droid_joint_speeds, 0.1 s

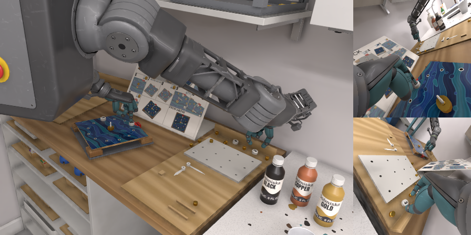R joints 27 54 -20 47 99 -81 -119, 492 -568 960, 21 -2 -98, 13 99 1, 18, tips 15 24 125, 15 70 125, 7 43 74, -10 40 66. L joints 54 21 -84 71 109 -28 -62, 533 -70 959, 7 -32 -94, -19 93 -33, 0, tips 21 -44 80, 17 -48 125, 7 -44 74, -10 -40 66. Torso joints 622. Base. Camera -503 -438 1522, 88 15 -45, 20 -98 6

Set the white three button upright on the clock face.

[0.09, -0.06, -0.03, -0.15, -0.04, -0.01, -0.09, 0.82, 0.000, 0.000, 0.000, 0.000, 0.000, 0.000, 0.000, 0.000, 0.000, 0.000, 0.000, 0.000, 0.00, -0.01, 0.01, -0.02, 0.01, -0.01, -0.01, 1.00, 0.000, 0.000, 0.000, 0.000, 0.000, 0.000, 0.000, 0.000, 0.000, 0.000, 0.000, 0.000, 0.000, 0.000, 0.000, 0.00]
